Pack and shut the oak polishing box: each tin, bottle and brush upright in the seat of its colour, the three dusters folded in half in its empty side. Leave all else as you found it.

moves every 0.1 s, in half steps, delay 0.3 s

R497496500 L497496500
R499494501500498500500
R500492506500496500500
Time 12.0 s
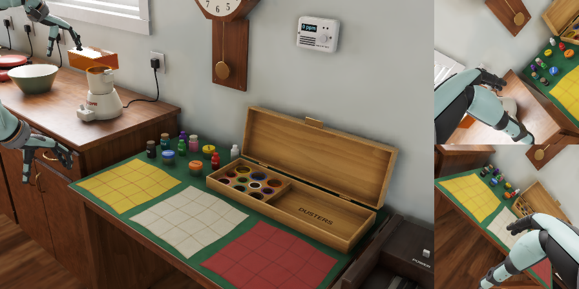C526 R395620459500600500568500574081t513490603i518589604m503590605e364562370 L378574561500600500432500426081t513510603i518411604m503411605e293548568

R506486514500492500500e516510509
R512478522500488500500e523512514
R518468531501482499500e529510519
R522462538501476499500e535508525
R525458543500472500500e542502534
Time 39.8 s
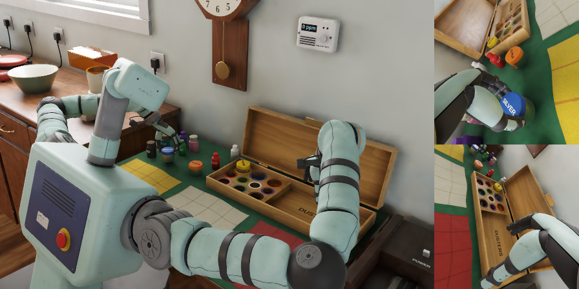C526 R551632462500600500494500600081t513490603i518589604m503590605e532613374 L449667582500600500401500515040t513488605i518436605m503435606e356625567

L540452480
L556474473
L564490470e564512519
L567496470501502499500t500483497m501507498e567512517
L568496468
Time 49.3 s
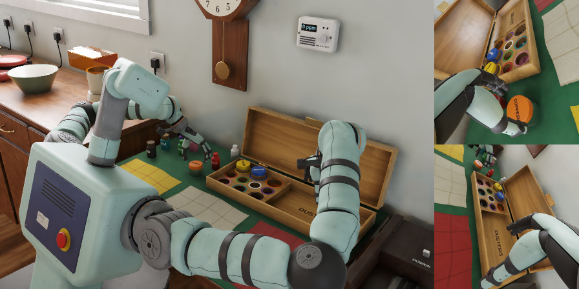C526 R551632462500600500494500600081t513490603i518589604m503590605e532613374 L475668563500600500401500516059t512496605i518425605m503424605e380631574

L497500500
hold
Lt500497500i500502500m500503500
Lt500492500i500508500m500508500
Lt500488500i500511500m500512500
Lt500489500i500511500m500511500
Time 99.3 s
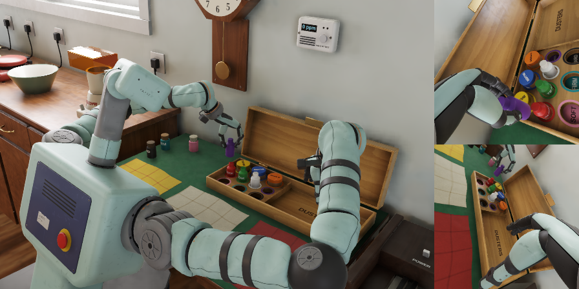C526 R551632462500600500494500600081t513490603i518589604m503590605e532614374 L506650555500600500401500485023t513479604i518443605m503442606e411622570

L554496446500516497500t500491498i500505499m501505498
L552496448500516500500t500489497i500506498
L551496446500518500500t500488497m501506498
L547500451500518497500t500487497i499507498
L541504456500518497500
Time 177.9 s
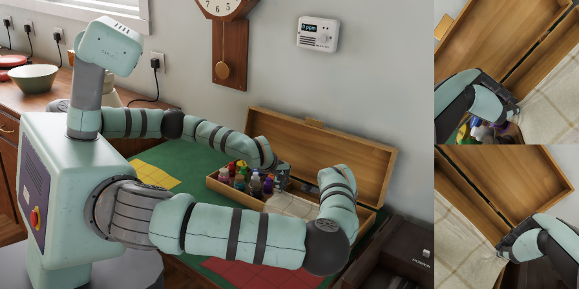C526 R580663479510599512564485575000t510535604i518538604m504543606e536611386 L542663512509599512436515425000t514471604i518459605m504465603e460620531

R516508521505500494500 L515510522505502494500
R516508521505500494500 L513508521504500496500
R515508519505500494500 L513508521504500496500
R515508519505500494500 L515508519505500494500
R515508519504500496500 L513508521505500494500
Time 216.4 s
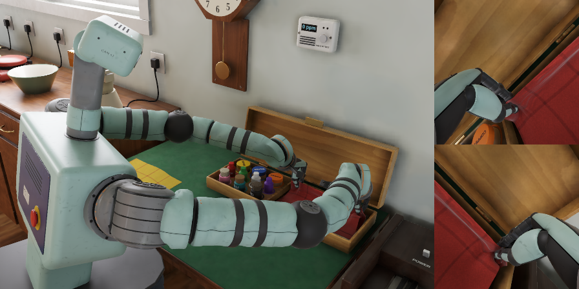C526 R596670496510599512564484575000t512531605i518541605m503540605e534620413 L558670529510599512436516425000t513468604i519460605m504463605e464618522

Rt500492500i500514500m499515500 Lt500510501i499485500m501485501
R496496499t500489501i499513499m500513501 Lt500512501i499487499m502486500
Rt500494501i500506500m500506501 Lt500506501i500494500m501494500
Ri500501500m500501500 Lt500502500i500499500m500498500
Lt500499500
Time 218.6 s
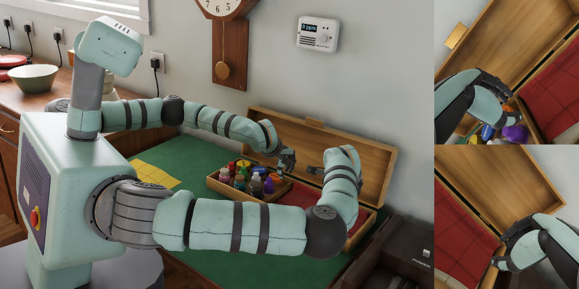C526 R582654485509599510565487575028t512519605i518559605m503559605e537610393 L543654518509599510436514425027t513481604i518441605m503440605e459611535

R454484467497500503500m500502500 L452484466496498504500i500498500
R452484466496498504500t500497500i500503500m500503500 L452484466t500503500i500497500m500497500e499482504
R451484467 L452484466497500503500
R452482469497500503500t500497500i500502500m500503500 L451484467497500503500t500503500i500497500m500497500
R454482470497500503500i500502500 L452484469496500504500
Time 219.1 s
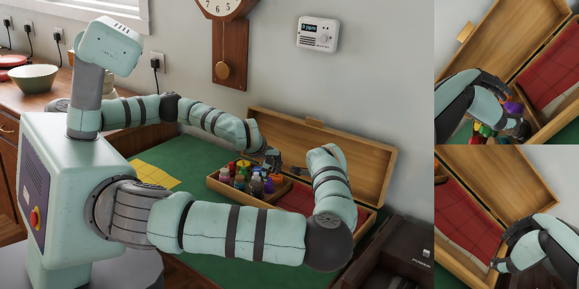C526 R570650476507599508565490575035t512516605i518563605m503563605e536606382 L531650509507599508435510424034t512484604i518437605m503437605e457609538

R458484471497500503500t501497500i500502500m500502500 L457484470t500502500i500498500m500498500
R463488476497500503500i500502500 L464488474497500503500t500502500i500498500
R473490482497500503500m500501500 L474490481m500499500
R484494491t500499500 L483492489
R491496497
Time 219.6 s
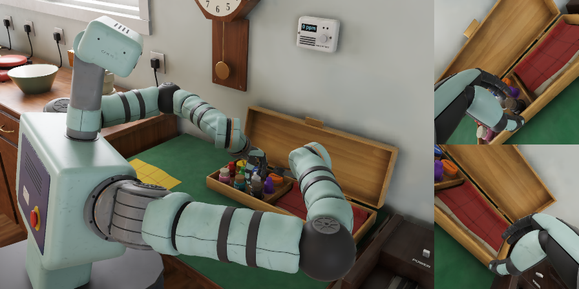C526 R558646467505600505565493576041t512513605i518566605m503567605e533600372 L519646499505600505435507424041t512487604i518434605m503433605e457602539

R496496499
L497498500
hold
hold
hold
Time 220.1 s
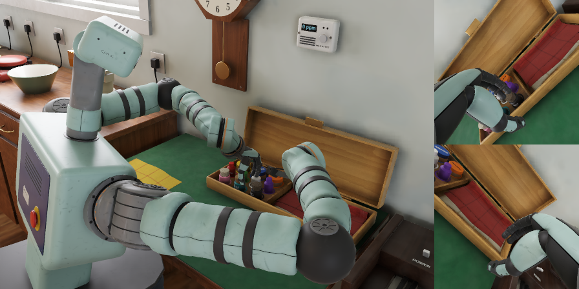C526 R554645464504600504565494576044t513511605i518567605m503567605e532599370 L516645497504600504435506424043t512489604i518432605m503433605e457599539

B498503503
B493513511
B486526522
B480537532
B475545539
B473549542
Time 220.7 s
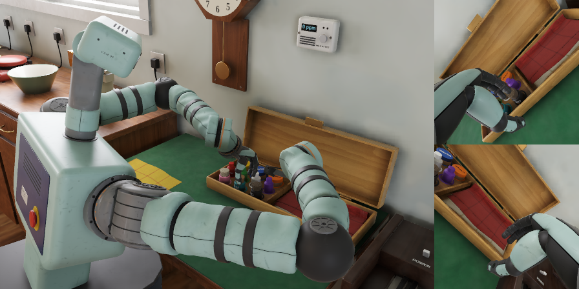C526 R551646468503600505563495577044t513511605i518567605m503567605e530599373 L512646500503600505437506423043t512489604i518432605m503433605e453599541

B473548542
B475544538
B480535531
B487524521
B494511510
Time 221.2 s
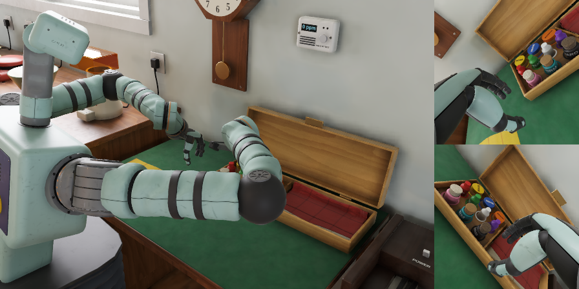C526 R516645502503600504551495586044t513511605i518567605m503567605e513599402 L472645528503600505449506414043t512489604i518432605m503433605e412599557

L508500494500500503500
hold
hold
hold
hold
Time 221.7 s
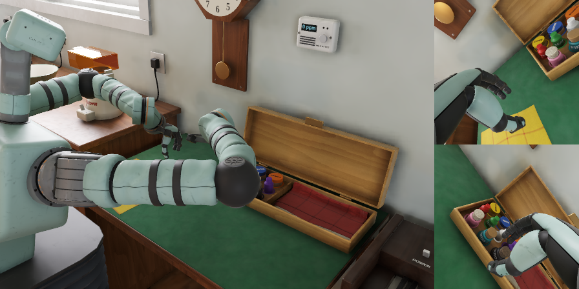C526 R504646512503600505546495588044t513511605i518567605m503567605e503599415 L459646535502600505453505412043t512489604i518432605m503433605e392600563

hold
hold
hold
hold
R492496500 L493498502
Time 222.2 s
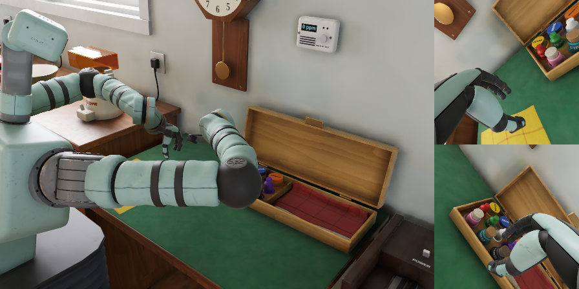C526 R503645511503600505546494588044t513511605i518567605m503567605e503599415 L459645535502600505453505412043t512489604i518432605m503433605e392599563

R486498503500502500500 L487498505
R478500506 L479500508499502499500
R471504508500502500500 L472504512499504499500
R459506511499504501500 L462506517500504500500
R449506513499506501500 L454508520499504501500
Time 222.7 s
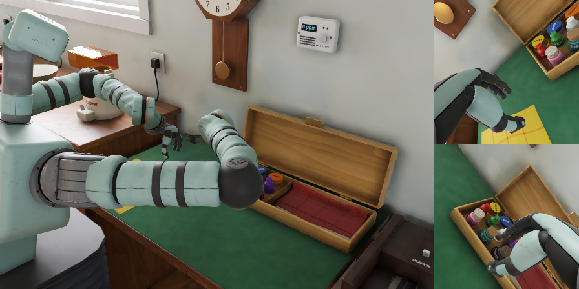C526 R502646512502600505547495588044t513511605i518567605m503567605e503599415 L458646535502600505453505412043t512489604i518432605m503433605e392599563

R442508514500506500500 L448508523499506501500
R438510516499506499500 L446508526499506501500
R437510517497506500500 L444510527499506501500e444524533
R437510517499506501500i500501500m500501500 L444512527499506501500m500499500e441528530
R438510516499506501500 L446512526499506501500
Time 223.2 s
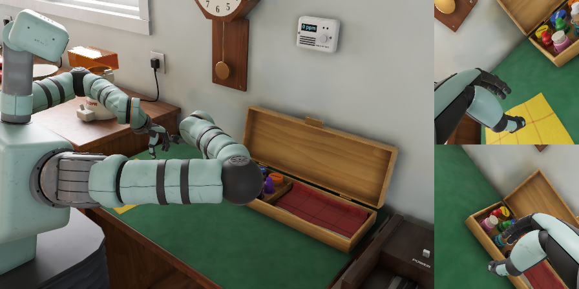C526 R490649515502600504551495586044t513511605i518567605m503567605e504601422 L447649540502600504449504414043t512489604i518432605m503433605e382601570

R438510516499506501500 L444510524499506501500
R437512517499506501500 L444510524499506501500
R437510517499506501500t500499500 L446510526499506501500t500501500i500499500
R438510516499506501500 L446510526499506501500
R438510516499506501500 L446510526500508503500
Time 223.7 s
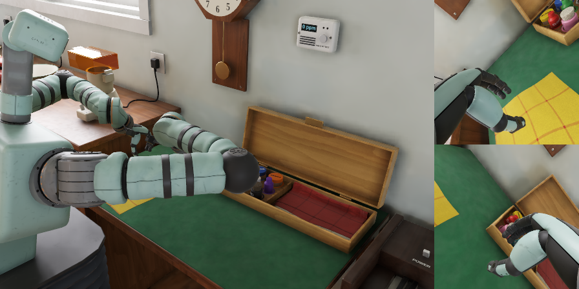C526 R473652519501600502556497583045t513511605i518568605m503568605e504604436 L432652547502600502444503417044t512489604i518432605m503432605e365606578

R438510516500508500500 L446512526500508503500
R437510514499508501500 L446512526499506501500
R438512513499508501500 L447514524499508501500
R438516513499508501500 L450516524499508501500
R444522513499506501500 L451522520
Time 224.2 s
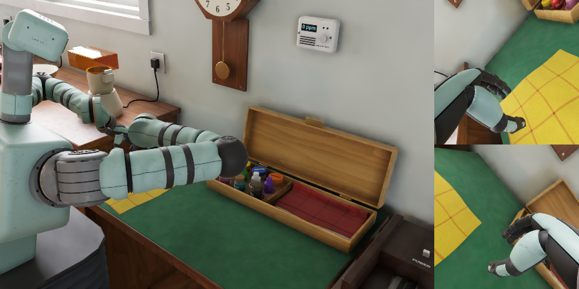C526 R456656524501600501562498579045t513510605i518568605m503568605e499606454 L417656555501600501438501421045t512489604i518432605m503432605e345609582

R451530514 L454530517500502500500e433526486
R461540510 L462540511e443544485
R469548507 L469548507
R480550503 L482550502
R490548499 L490548499
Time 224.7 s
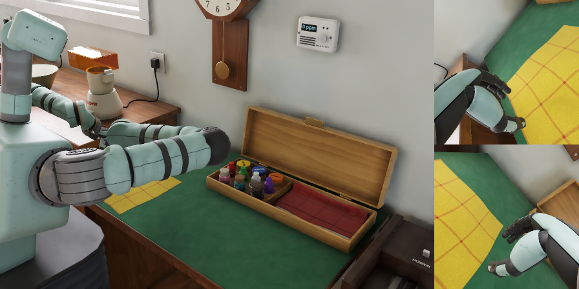C526 R441663528500600500566500575045t513510605i518568605m503568605e490608471 L403663561500600500434500425045t512490604i518432605m503432605e324611580

R497540497 L496540499
R500530497 L499530499
R498518496 L500518497
R498510496 L500510497
R500504497
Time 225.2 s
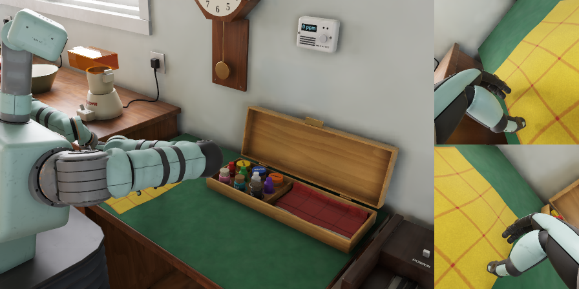C526 R438676529500600500566500575045t513510605i518568605m503568605e486618474 L400676561500600500434500424045t512490604i518432605m503432605e318620577

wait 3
Lm501499500
hold
L503496497
R500496497
L501498496
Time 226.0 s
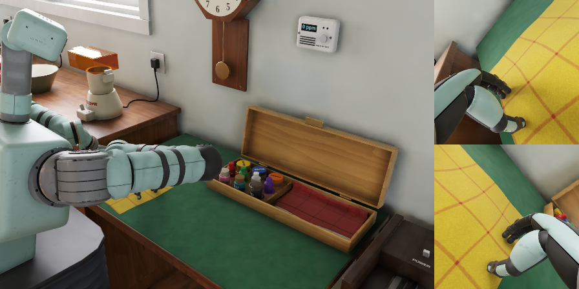C526 R437679529500600500566500575045t513510605i518568605m503568605e486621474 L400679561500600500435500424045t512490604i518432605m503432605e318622576

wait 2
Lm499501500
hold
R500498497 L500500497
R500500497
L499500499
L499502499
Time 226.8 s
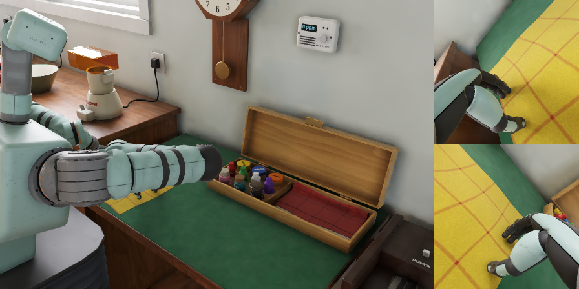C526 R437679529500600500566500575045t513510605i518568605m503568605e486621474 L400679561500600500434500424046t512490604i518432605m503431605e318623576

Rt500503500i500497500m500497500 Lt501497500i500503500m500503500
Rt500505500i500495500m500495500 L500500497t501495500i500505500m500505500
R501500499
Rt500505500i500495500m500495500 Lt500495500i500505500m500505500
R500498497i500495500m500495500 Li500505500m500505500
Rt500504500m500495500 Lt500496500i500505500m500505500
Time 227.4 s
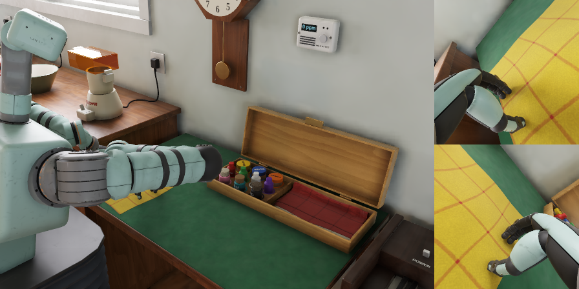C526 R438679529500600500566500575041t513512605i518565605m503566605e486621474 L400679561500600500434501425042t512488604i518434605m503433605e318623576

Rt500505500i500496500m500495500 Lt500496500i500505500
Rt500505500i500496500m500495500 L499502499t500495500i500505500m500505500
Rt500505500i500496500m500495500 Li500506500
Rt500506500i500496500m500495500 L499500499t500495500i500506500m500505500
R500500500t500506500i500496500m500495500 Lt500495500i500507500m500505500
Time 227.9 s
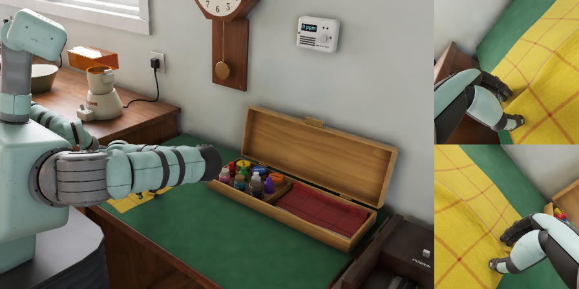C526 R438679528500600500566500575031t513516605i518559605m503560605e486621474 L400679561500600500434501424034t512486604i518439606m503439605e318623576

Rt500507499i500496500m500495500 Lt500495500i500507499m500505500
Rt500503499i500496500m500494500 Lt500495500i500508499m500505500
R500498497i500495500m500494500 Lt500495500i500508499m500505500
R500498497i500495500m500494500 Lt500494500i500506500m500505500
Ri500495500m500494500 Lt500494500i500505500m500505500
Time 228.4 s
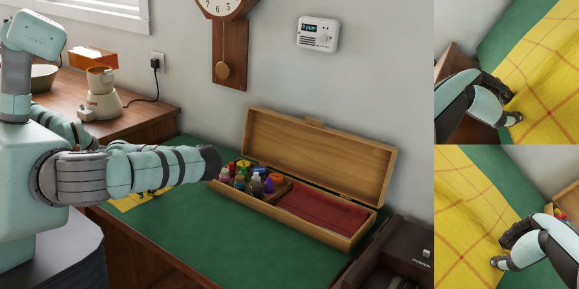C526 R438679529500600500566500575021t512520605i518553605m503553606e486621474 L400679561501600500434501424022t512480605i518444606m503446605e318623576

Ri500495500m500494499 Lt500493499i500506500m500505500
R500500497i500495500m500494499 Lt500498499i500506500m500505500
Ri500495500m500494499 Li500506499m500505500
Ri500495499m500494500 Li500507499m500505500
Ri500494498 Li500507498m500505500
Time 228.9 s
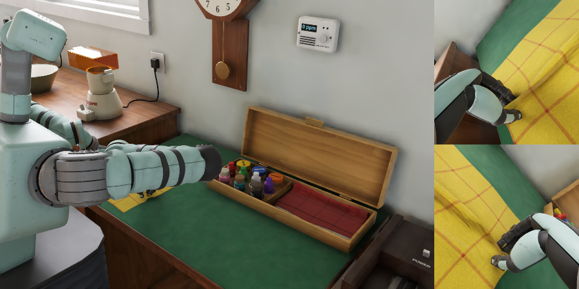C526 R438679529500600500566500575013t513521604i518546605m503546606e486621474 L400679561500600500434500424011t512477605i518453606m503453605e318623576

Rt500508499i499496499m501497499 Lm500505500
Rt502521494i498489495m501494496 Lt500499500i499500500m500502500
R500498497t503532488i497483491m501490494 Lt501486497i498506498m501504498
Rt504532485i497482489m501490493 Lt503473490i497514492m501508495
R499502499t503530486i496481489m501491495 Lt504466484i497520488m501511493
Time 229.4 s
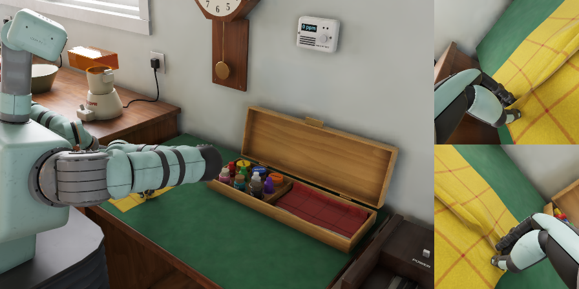C526 R438679529500600500566500575006t513521604i518539604m504541606e486621474 L400679561500600500434501424003t512476604i518461604m503459605e318623576

R499502499i496480488m501492496
R500500497 Lm501510494
Rt504530485i496479487m501494497
Rt504531485 Li497521488m501511494
hold
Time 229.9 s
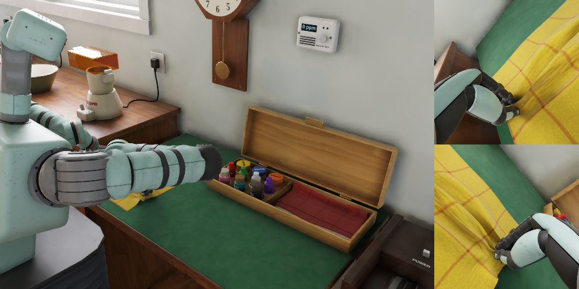C526 R437678529500600500566500575000t513529603i518539604m504533602e486621474 L400679561500600500434500424000t513472604i518461604m504460605e318623576

R500500497 Lt504468484
Lt504467484i496522487m502511494
hold
Lm502511494
L499500499t504466483
hold
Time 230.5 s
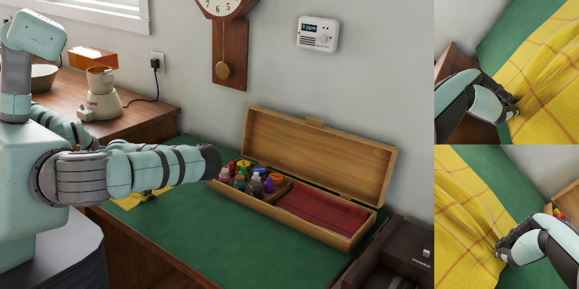C526 R438678528500600500566500575000t513531603i518540605m504531601e486621474 L400679561500600500434500424000t513472604i518461605m503462605e318623576

Lm502512493
R500498500 L500498497
R500494500 L500494497
R500488497 L499488499
R500482497 L499482499
R500474497t504528485 L500474497
R501468499 L500470497
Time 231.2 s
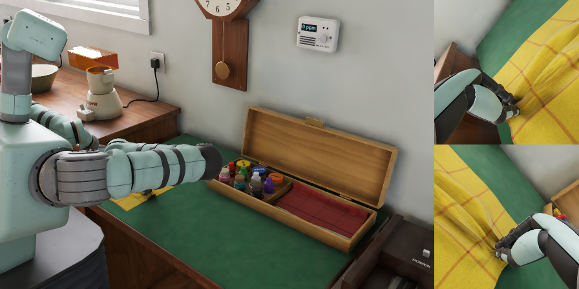C526 R438678529500600500566500575000t513532603i518540605m504531601e486620474 L400678561500600500434500424000t513472604i518461605m503462605e318623576

R501464499 L501466499
R501464499 L501462499
R499462499i496481488 L501462499e501492501
R499462499m501494497 L503464497e497540492
R500476497499500499500t504520489i498487492m500499498 L501476499e495550490
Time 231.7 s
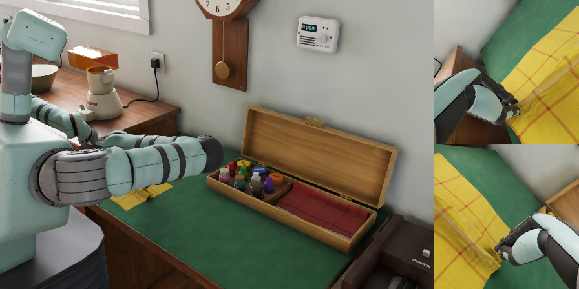C526 R438670529500600500566500575000t512538602i518536603m504533602e487616474 L400671561500600500434500424000t513472604i518461605m503463605e318618577

Rt504519489 Le500526494
Rt504521488i498485491
R501498499t503521488
Rt501514492i498486493m499499499
Rt500506496i499491496m498502501 L500496497
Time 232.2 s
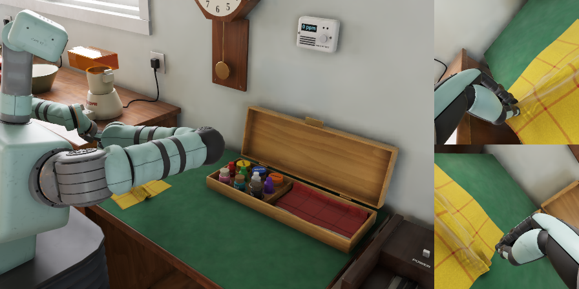C526 R438665529500600500566500575000t513538601i518541605m505535602e487610475 L401665562500600500434500424000t513472604i518461605m503463605e317623576

R500496497t499497499i500497499m498504503
R503494494t499492501i501501501m499506504
R510494493m499506504
R519490488t499494501i501502501m499507503
R529484484t499496501i501505501m499506501
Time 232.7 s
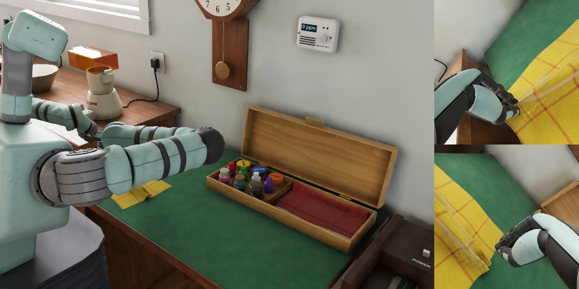C526 R438665529500600499566500575000t512537601i519541605m503535602e487610475 L401665561500600500434500424000t513472604i518461605m503462605e317623576

R542480476t500493502i501513502m500512501
R554476472t500498502i500508501m500507501 Lt504466483
R559472470t501494501i500510500m501509500
R560472469500498500500t501499501i499503500m501503500
R560474469t501494500i499507499m501507499
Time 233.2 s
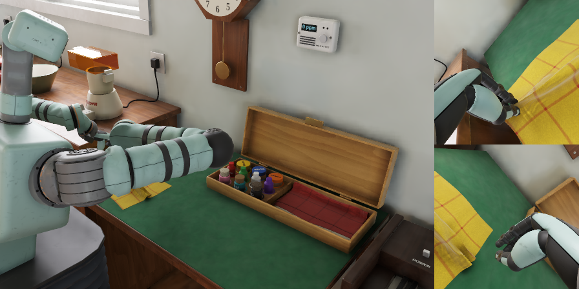C526 R446661525500600500566500576007t511528603i520548607m502547606e492608468 L401665562500600500434500424000t513472604i518461605m503462605e317623576

R560476471500500500500t500498501i499501500m500502500
R560480471t500494500i499506499m500507500
R563484471t501499500i499501499m500502500
R564486473t501494500i499506499m500507500
R564490476500500500500t501499501i500501500m500501500
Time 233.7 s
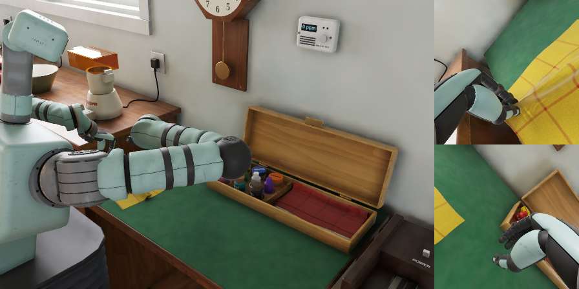C526 R463655518500600500565500576020t512523604i519555606m503555605e501604449 L401665561500600500434500424000t513472604i518460605m503462605e317623576

R566496477t500494500i500506500m500506500
R566500477t500498500i500501500m500501500
R564502478t500493500i500507500m500507500
R566504480t500499500i500501500m500501500
R566506480t500494500i500506500m500506500
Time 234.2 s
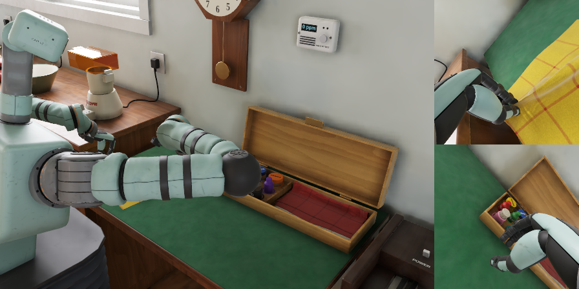C526 R481653511500600500565500576030t513518604i518561605m503561605e504603430 L401665561500600500434500424000t513472604i518460605m503462605e317623576

R566506480t500499500i500501500m500501500
R566504480t500493500i500506500m500506500
R564504478t500499500i500501500m500501500
R564506478t500494500i500506500m500506500
R566506480t500499500i500501500m500501500
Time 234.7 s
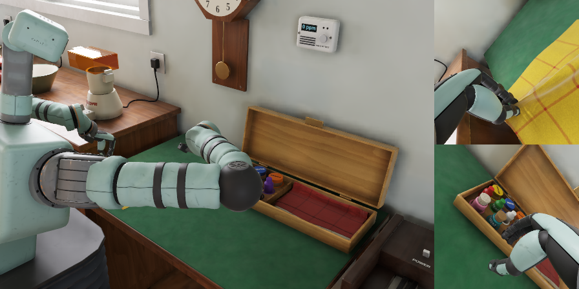C526 R500655507500600500565500576041t513513604i518566605m503566606e504602417 L401665561500600500434500424000t513472604i518460605m503462605e317623576

R566506480t500493500i500506500m500506500
R563508480t500489500i500510500m500510500
R558522483i500510500
R549536489
R538550495
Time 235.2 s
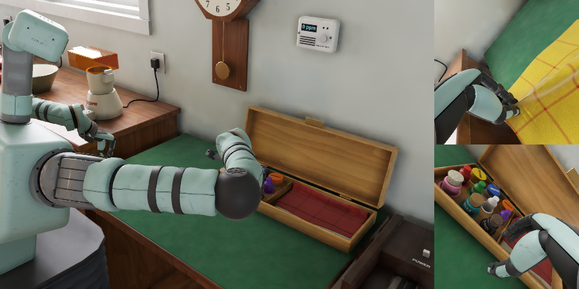C526 R519657501499600500565500576052t512507605i518572606m503572606e502601410 L401665561500600500434500424000t513472604i518460605m503462605e317623576

R525558499
R513554501
R508544500
R504530501
R503516500
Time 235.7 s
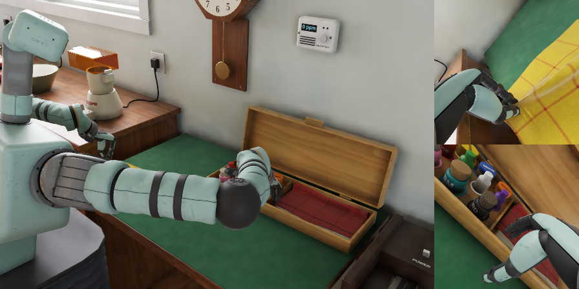C526 R530671500499600500565501576070t512498604i518580606m503580606e502607410 L401665561500600500434500424000t513472604i518460605m503462605e317623576

R500506500
hold
hold
hold
hold
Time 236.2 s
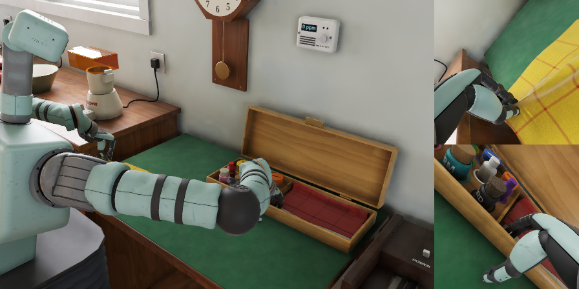C526 R531677500500600500565500576070t512498604i518580606m503580606e503612412 L401665561500600500434500424000t513472604i518460605m503462605e317623576

hold
R497496500
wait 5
R499498499
hold
hold
R499498499
R499498501
R500500503
R501500501
R503498503
R503498506
R503498506
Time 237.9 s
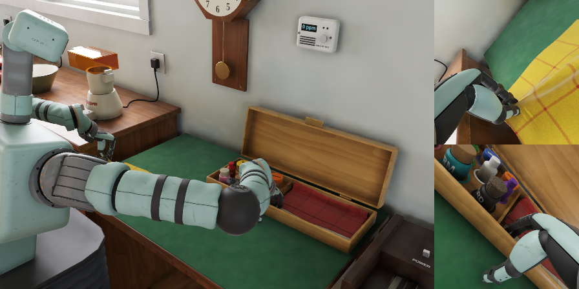C526 R532677501500600500565500576070t512498604i518580606m503580605e503612413 L401665561500600500434500424000t513472604i518460605m503462605e317623576

R502498504m501501500
R503498503
R504498504m501502500
R503498506
hold
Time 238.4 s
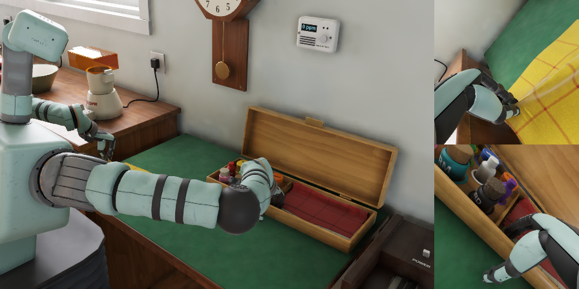C526 R533678502500600500565500576070t512498604i518580606m503580605e503613414 L401665561500600500434500424000t513472604i518460605m503462605e317623576

Rm500501500
hold
Rm499501500
hold
R500498500
R501498501
R501498501
R501498501
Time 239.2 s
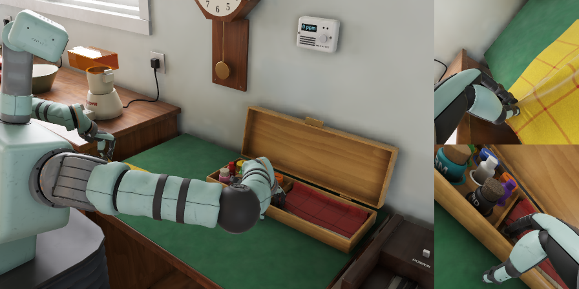C526 R533678503500600500565500576070t512498604i518580606m503581605e503613415 L401665561500600500434500424000t513472604i518460605m503462605e317623576

R500498503
R500498503
R501498501
hold
hold
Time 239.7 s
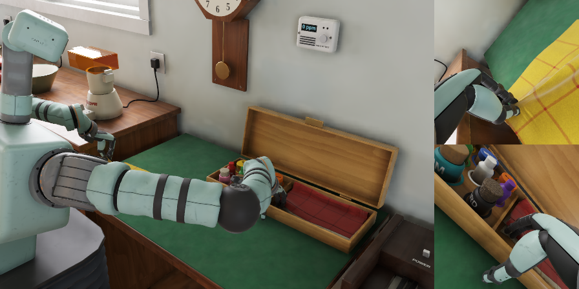C526 R534678504500600500565500576070t512498604i518580606m503581605e503613416 L401665561500600500434500424000t513472604i518460605m503462605e317623576

R499490499m501500500
R500480497
R511472486
R525468474
R540478458
R551490446
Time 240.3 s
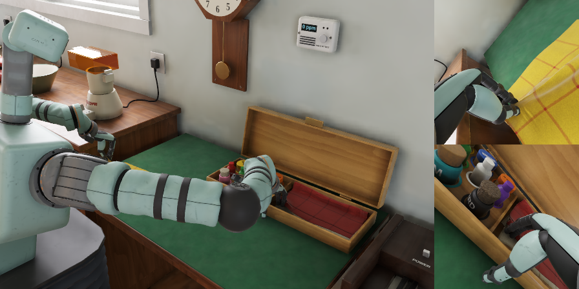C526 R535676504500600500565500576070t512498604i518580606m504581605e503613416 L401665561500600500434500424000t513472604i518460605m503462605e317623576

R555496442
R558498442
R556496443
R555496442
R555496442
